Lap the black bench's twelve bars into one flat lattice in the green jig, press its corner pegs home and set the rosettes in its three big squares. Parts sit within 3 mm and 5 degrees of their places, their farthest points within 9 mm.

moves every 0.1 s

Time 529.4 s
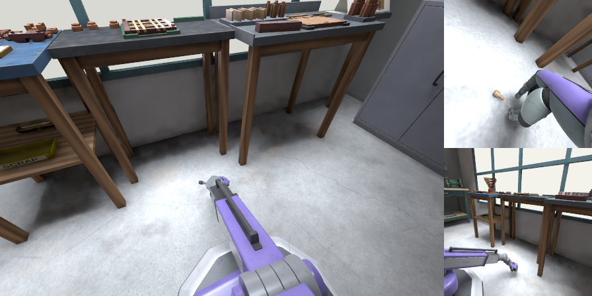C543 R498742416503600499538500593009t515528622i515567623m506536587r492531578l481532571e496680369

R481494506492500480500
R478498507490500476500
R477500507490500475500
R477501507490500475500
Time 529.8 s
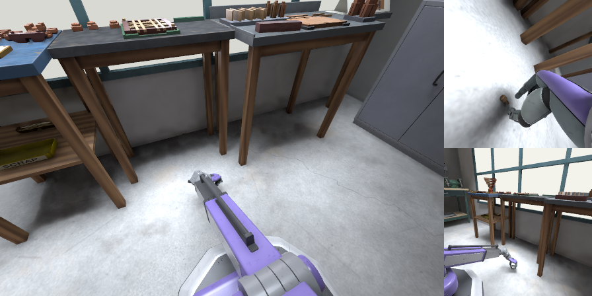C543 R491741418534593487537500593009t515528622i515567623m506536587r492531578l481532571e477682378

R479501507491500477500
R482501506492500480500
R486500504494500485500
R490500503495500490500
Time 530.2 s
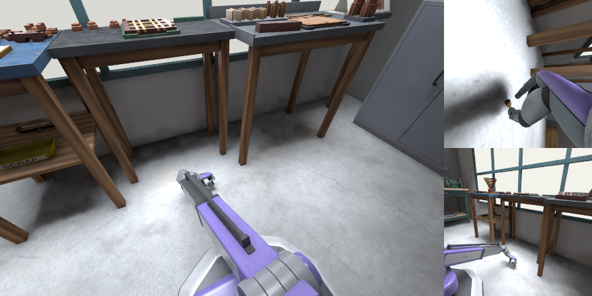C543 R485741420558578477538499593009t515528622i515567623m506536587r492531578l481532571e459689386

R495500502497499494500
hold
R501499500500500500500
hold
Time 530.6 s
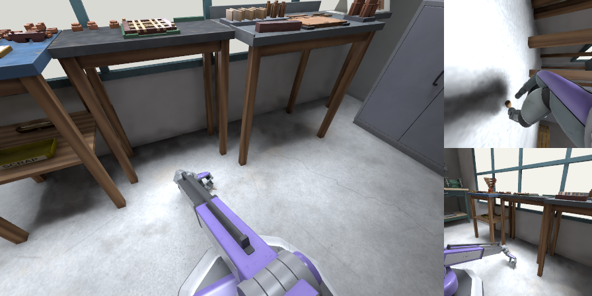C543 R483741421562574475537500593009t515528622i515567623m506536587r492531578l481532571e456690387

R500499500
R500501500
R502505499
R504508499
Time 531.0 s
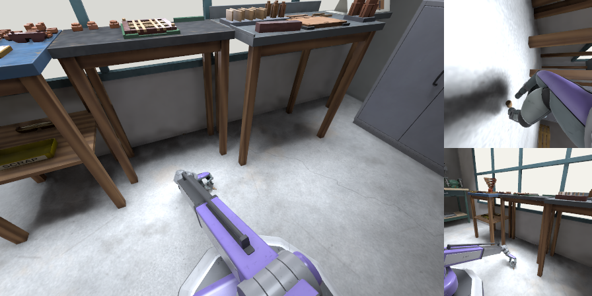C543 R484742421562574475537500593009t515528622i515567623m506536587r492531578l481532571e457691387

R506510498
R507510497
R507509497
R505505498
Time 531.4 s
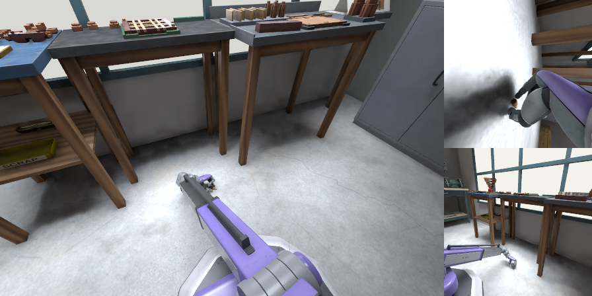C543 R486746420562574475537500593009t515528622i515567623m506536587r492531578l481532571e459695386

hold
Rt500503500i499502501
Rt500506500i500499500
Ri500497500
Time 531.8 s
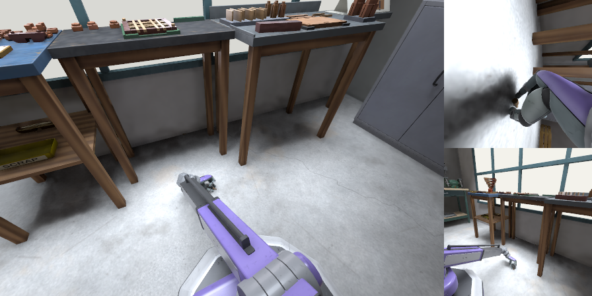C543 R487747419562574475537500593006t514530622i515567623m506536587r492531578l481532571e459695386

Rt501506500i501495500
Rt501506500
R500500500t502506499i501496499
Rt502507499i501495499
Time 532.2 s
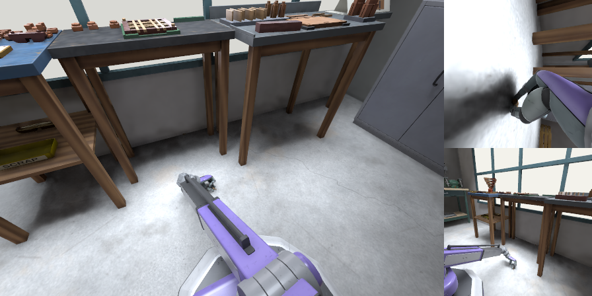C543 R487747419562574475537500593000t513534623i516562622m506536587r492531578l481532571e459695386

Rt502507499i500498500
Rt502507497i499501500
Rt504514494i501492498m500498496r500499497l501500497
Rt504519491i502482495r500499496l502499496
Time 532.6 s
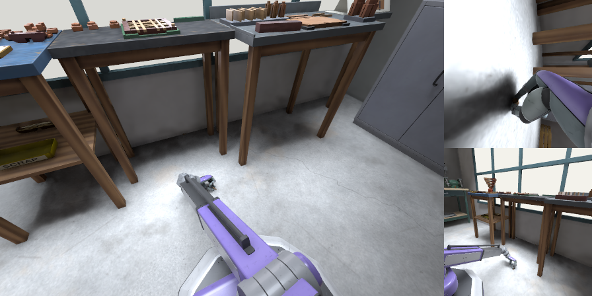C543 R487747419562574475537500593000t514538621i516563622m506536585r492530577l482532569e459695386

Rt503512495i502486496m500498496r500499496
Rt502506498i501493498m500498496r500499496l502500496
Rm500498496r500499496l502500496
Ri501493499m500499496r500499496
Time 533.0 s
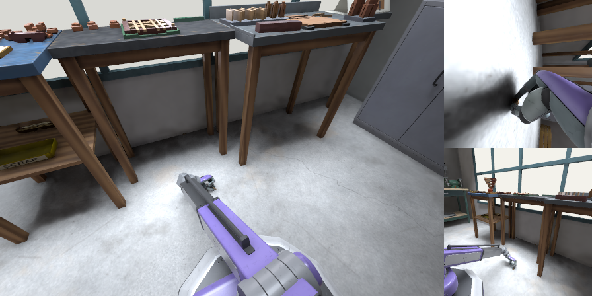C543 R487747419562574475537500593000t514538621i516563622m506534581r492529572l483531564e459695386

Rm500499496r500499496l501499496
Rm500499496r500499496l500499496
Rt501508498i501490498m501499496r500499496
R500498500m501499496r500499496l500500497
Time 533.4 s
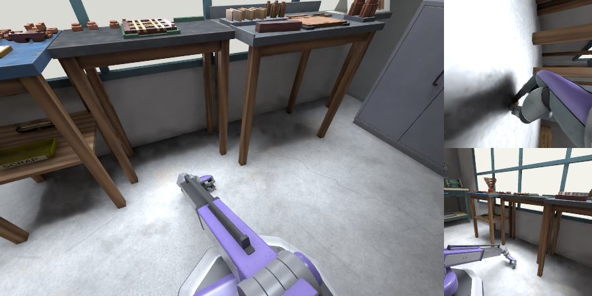C543 R487747419562574475537500593000t514537622i516562622m507533576r492528568l483530560e459695386

R500496500m500499496r500500496
R500493500t502510497m500499496l501501498
R500490500
R500487500t502511496i501493498m500500497r500501498
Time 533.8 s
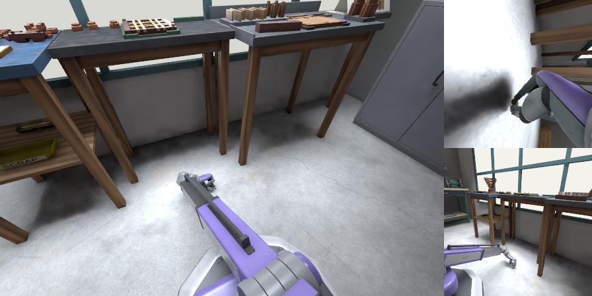C543 R487744419562574475537500593000t513536622i516561622m507532572r492528566l483531557e459693386

R500483500
R500481500
R500480500t501509497r499500498
R500484500
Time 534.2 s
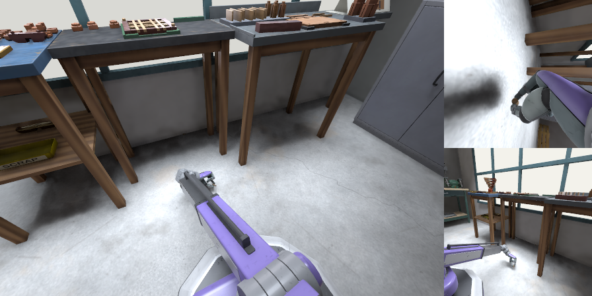C543 R487736419562574475537500593000t513537622i516563622m507532571r492529565l483531557e460687385

hold
hold
hold
R501490500
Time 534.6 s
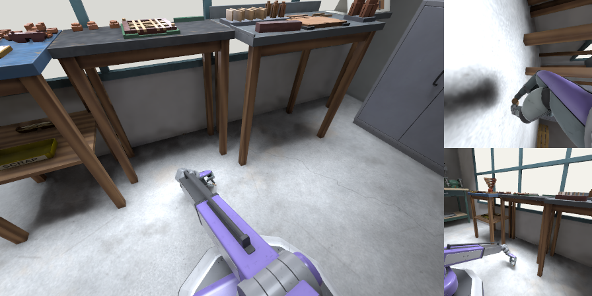C543 R487736419562574475537500593000t513537622i516562622m507532571r492528564l483531557e460685385

R501478500
R500462500
R500451500
R500441500
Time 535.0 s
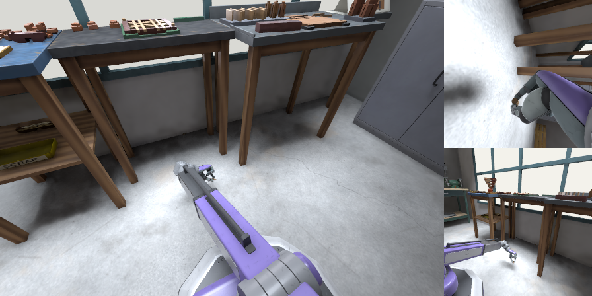C543 R487719419562574475537500593000t513537622i516562622m507532571r492528564l483531557e460673385

R500436500t502510497i502490498
R500433500t502512496i502488497
R500433500t502514495i502485497
R500434499t502516493i502483495
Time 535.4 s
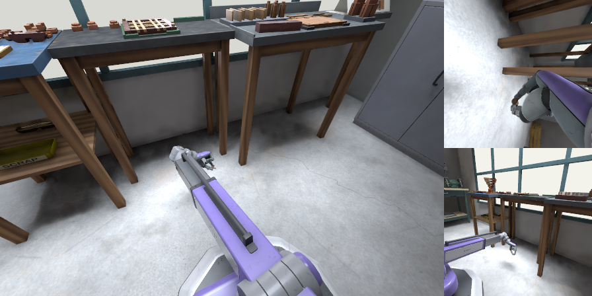C543 R487692419562575475537500593000t513538622i516562622m507532570r492528564l483531557e461650384

R500433500t503518492i503481494
R500434500t504520491i503480493
R501434500i503481494
R501433500
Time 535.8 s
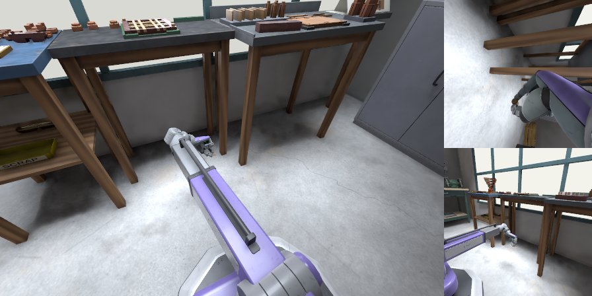C543 R487665419562575475537500593000t512538622i516561622m507532570r492528564l483531557e461627383

R501433500500500500500
R500433498501500502500
R500438495502499506500
R500457490505498515500
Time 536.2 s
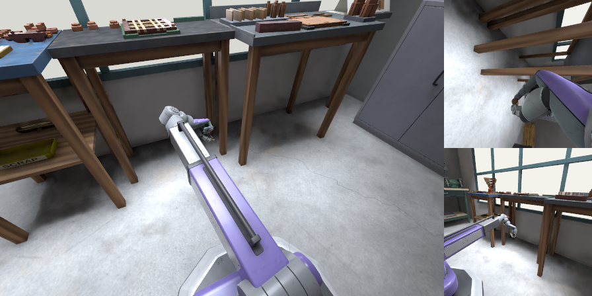C543 R486640418557579478536501593000t512538622i516562622m507532570r492528564l483531557e463604382

R501480484507497523500
R502493481509497527500
R501497480509497528500
R500498481509497527500t504516494i503483495
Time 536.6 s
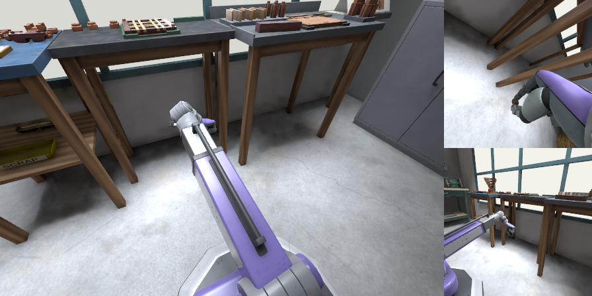C543 R485638411524597490531502595000t512538622i516562622m507532570r492528564l483531557e477594368

R501499483509497524500t504518493i503481494
R501499487507498518500t504516494i503483495
R501499491505498513500t503510497i501490498m500500499
R501499495502499507500t503508497i501492498
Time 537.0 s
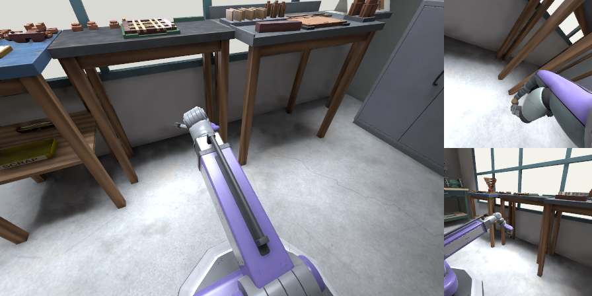C543 R484638406501600500528500596000t513537622i516562622m507532570r492528564l483531557e489594357

hold
R501499500500500501500
hold
R500500500
R500499500
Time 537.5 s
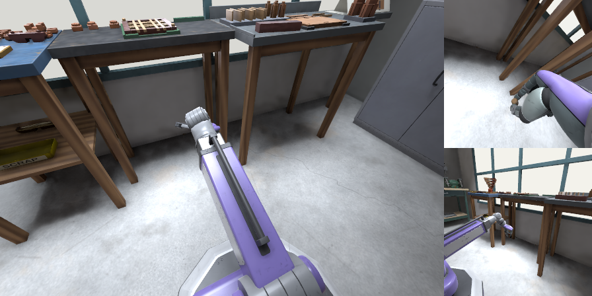C543 R485638406500600500528500596000t514537622i516562622m507532570r492528564l483531557e491594356

R500495500e499496500
R500490500e499490500
R500485500e499485500
R501481500e499481499
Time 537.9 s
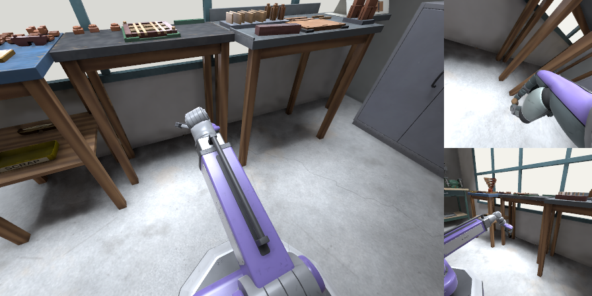C543 R483637407500600500528500596000t514537622i516562622m507532570r492528564l483531557e489592358

R501477500e500478500
R500472500e499473500
R500469500e499471500
R500474499t500509497e500476500
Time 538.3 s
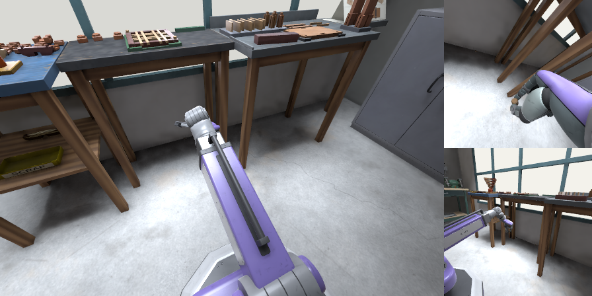C543 R487638408500600500527500596000t514537622i516562622m507532570r492528564l483531557e493594358

R501482499e500482499
R501480500e499480499
R501478500e500479500
R500480500e499481501
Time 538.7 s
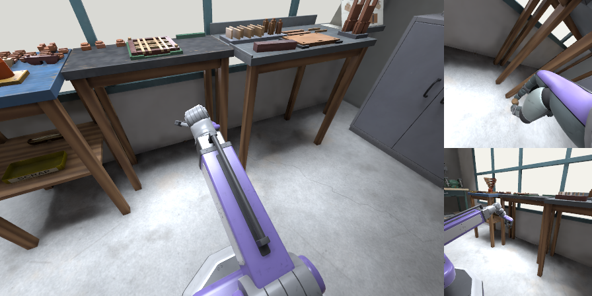C543 R482636413500600500528500596000t512537622i516562622m507532570r492528564l483531557e488592363

R500480500e500480500
R500479500e500479500
R501477500e500478500
R501480500t503509497e500481500
